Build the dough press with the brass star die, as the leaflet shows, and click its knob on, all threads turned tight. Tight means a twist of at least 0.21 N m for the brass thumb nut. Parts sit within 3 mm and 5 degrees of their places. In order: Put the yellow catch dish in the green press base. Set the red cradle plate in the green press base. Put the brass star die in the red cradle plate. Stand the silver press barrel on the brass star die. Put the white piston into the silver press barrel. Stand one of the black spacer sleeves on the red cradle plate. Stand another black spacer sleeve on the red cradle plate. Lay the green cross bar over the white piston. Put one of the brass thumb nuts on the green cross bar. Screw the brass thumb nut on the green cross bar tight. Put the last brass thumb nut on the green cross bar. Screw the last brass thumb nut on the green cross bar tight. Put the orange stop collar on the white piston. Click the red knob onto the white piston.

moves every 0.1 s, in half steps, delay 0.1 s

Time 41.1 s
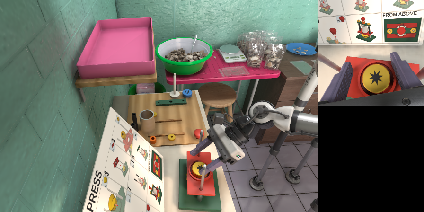C541 R520635342425563482477500597060e641577307

R478414502500506500500
R476414506500506500516e495456513
R474412511500508500500e493476508
R476424523500508500500e483486506
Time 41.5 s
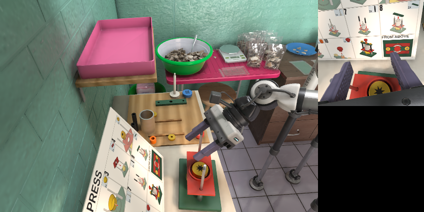C541 R515617343424563486482500598060e640566310

R479444537500506500500e472502500
R480468557500506500500e458512498
R480488578500506500500
R480498589500506500500
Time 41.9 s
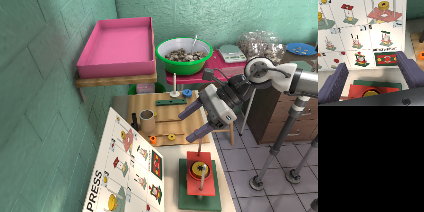C541 R511609354424564489486500599076e632567310

R481502587500504500500
R478510584500504500500
R474518587500504500500
R469528589500504500500e412502527
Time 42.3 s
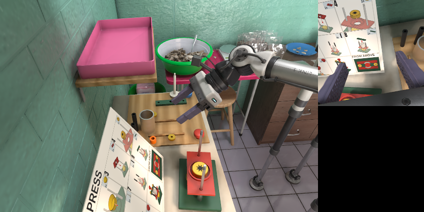C541 R506611372423564492489500599076e616566314

R464536591500504500500e408506532
R461538588500504500500
R461542581500504500500
R461544577500504500500
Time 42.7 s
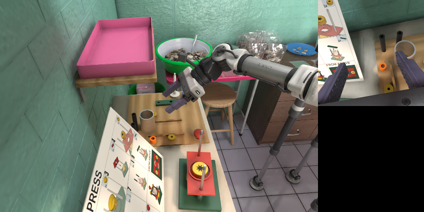C541 R498619390423564494492500600076e596569321

R461550573500504500500
R459560566500504500500
R460574557500504500500e437526544
R466582542e448528540
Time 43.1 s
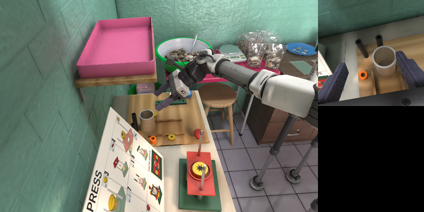C541 R490632404424564496495500600076e581576330

R477580521500502500500e469540520
R487564506e484540507
R494532498
hold
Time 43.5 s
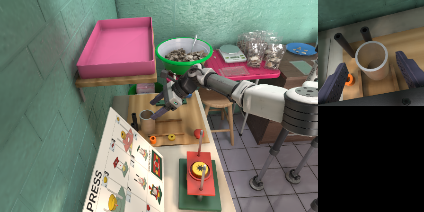C541 R486644407424564496496500600076e576582334

hold
hold
R486524499
R472546500
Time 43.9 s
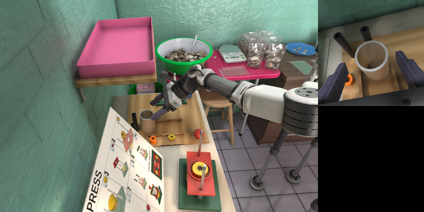C541 R486646407423564496496500600076e576584334

R468554500
R470546499
R481530499
R490516498
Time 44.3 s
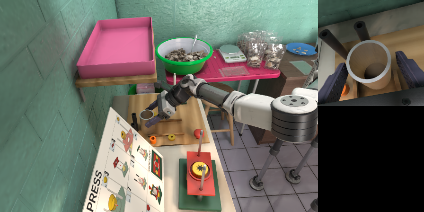C541 R480655407424564496496500600076e573591336

hold
hold
R500500500500500500474
hold
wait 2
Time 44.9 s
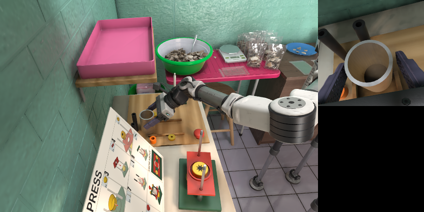C541 R479656407423564496496500600076e572591336

hold
hold
hold
hold
R504468500e507470494
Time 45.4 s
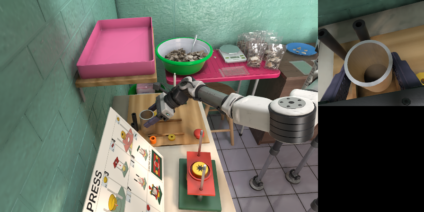C541 R479656407423564496496500600060e572591336

R510436495500502500500e512452492
R529418481e532440474
R551420469500504500500e550442460
R566426459e567442449
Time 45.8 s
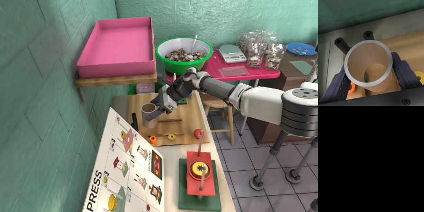C541 R485642403424564498497500600060e579580331

R571430455500504500500e576444450
R576434455500504500500e586446450
R576434455500506500500e593446455
R576436455500506500500e598470453
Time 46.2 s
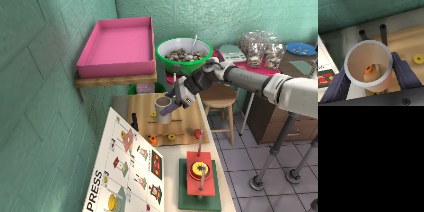C541 R500628394423564500500500600060e596569321

R575436452500504500500e603490451
R576438450500504500500
R576440448500504500500
R578446445500506500500
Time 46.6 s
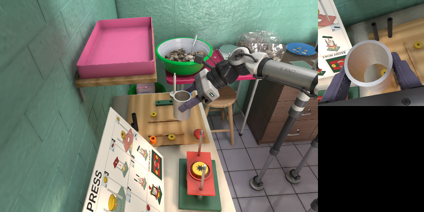C541 R516615384424564503504500600060e619565313

R578456438
R577470431502504501500e646502489
R574484428502504501500e645512497
R561500432500504500500
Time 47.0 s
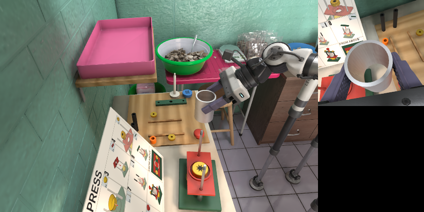C541 R532608370424564506507500600060e648565311

R547514437
R534532436500502500500
R523544432
R498556428
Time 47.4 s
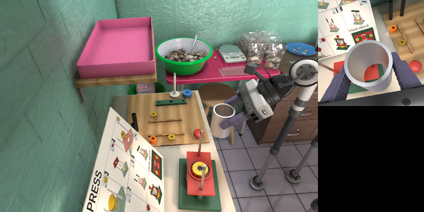C541 R540614357424564507508500600060e666573312

R471564433500502500500
R444564446e460536482
R432558460
R439542476
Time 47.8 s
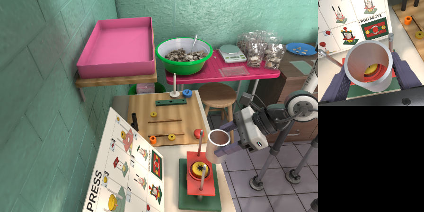C541 R530627345424564508510500600060e660581309

R452528485
R471516493
R484508498
hold
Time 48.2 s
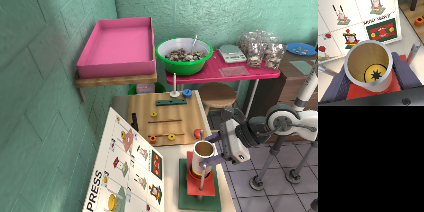C541 R523632343424564507509500600060e653585307

hold
R500498500
hold
R500500500
R500506500
R500512500
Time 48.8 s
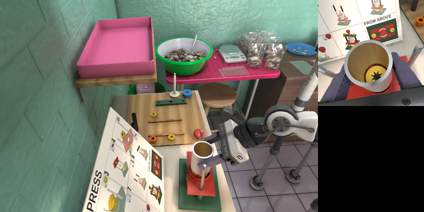C541 R523632343424564507509500600060e653586307

R498514499
R500512500
R500510500
R501512498
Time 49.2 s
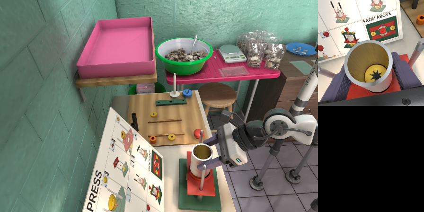C541 R523635343424564507509500600060e652588307

R501516498
R502518501
R502512501
R500504500
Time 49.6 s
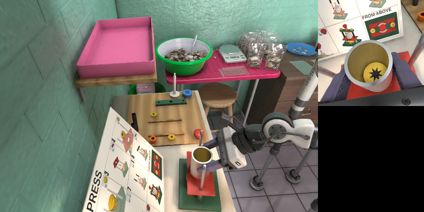C541 R523638343424564507509500600060e652591306

hold
hold
R500502500500500500511
hold
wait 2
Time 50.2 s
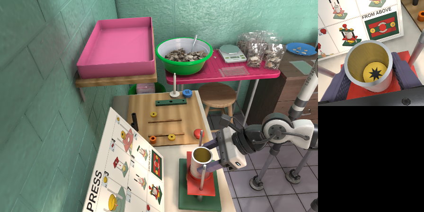C541 R523638343424564507509500600070e652591306

hold
hold
R504482500500502500500
R512452498e515452506
R519426501500504500500e519432512
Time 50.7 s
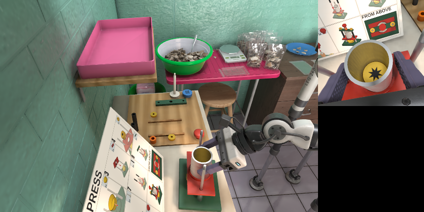C541 R524636343424564508510500599071e654587307

R521416506500504500500e525430514
R519412512500506500460e524438516
R516412524500508500460
R513422537501508498460
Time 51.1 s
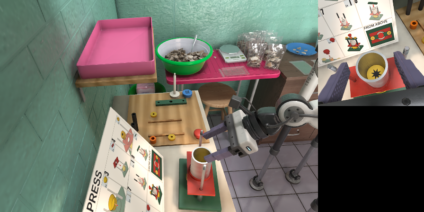C541 R528618344424564510513500599071e659573310

R506440550501508498500
R497460568498508499472
R490476586498508499500
R484488601500510500500
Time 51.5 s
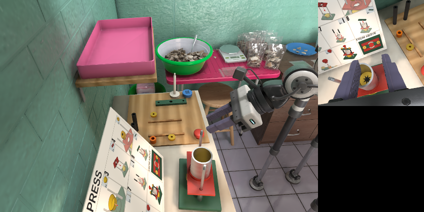C541 R528607356425565514519501598031e654566311

R481496609500510500500e420492494
R480502606500510500500e409512492
R480506600500508500500
R481512598501508498500
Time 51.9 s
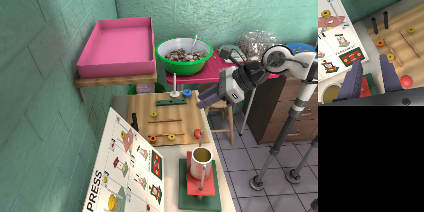C541 R524606378427565519526500597028e636565310

R483516603500508500500
R484520606500510500500
R486524606500510500500e389528521
R486528606500508500500e382540526
